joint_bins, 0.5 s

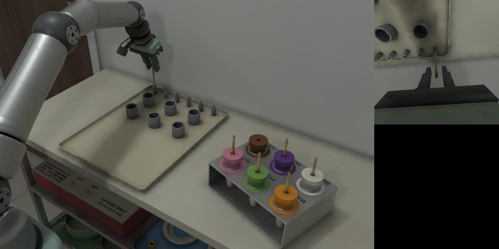R joints -20 56 -8 51 1 53 16, 779 201 114, 35 1 -94, 0 100 0, 26. Torso joints 507. Base. Camera -154 -628 735, 66 49 -57, 58 -81 -2

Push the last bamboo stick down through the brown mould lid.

128 128 128 128 128 128 128 0 128 128 128 128
